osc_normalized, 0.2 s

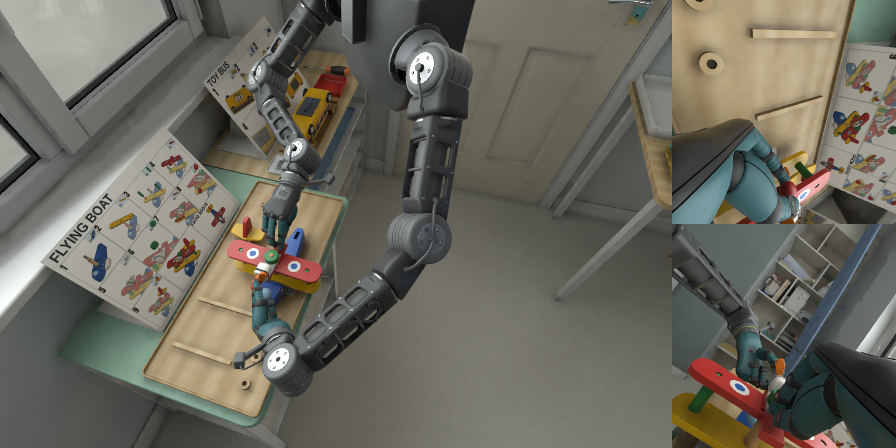R 436 268 124, 41 40 -82, 59 57 57, 0, tips 15 43 123, 24 51 126, 6 51 125, -10 41 60. L 524 357 120, -16 -97 20, -21 23 95, 6, tips 15 -32 124, 15 -62 125, 7 -45 63, -10 -44 56. Base. Camera 500 781 867, -23 -55 -81, -91 42 -3

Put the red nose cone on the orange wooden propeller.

[0.021, 0.012, 0.002, 0.000, 0.000, 0.000, 1.00, 0.000, 0.000, 0.000, 0.000, 0.000, 0.000, 0.000, 0.000, 0.000, 0.000, 0.000, 0.000, 0.000, 0.000, 0.000, 0.000, 0.000, 0.000, 1.00, -0.003, 0.032, 0.008, -0.003, -0.028, 0.009, 0.000, 0.000, 0.000, 0.000, 0.000, 0.000, 0.000, 0.000, 0.000]
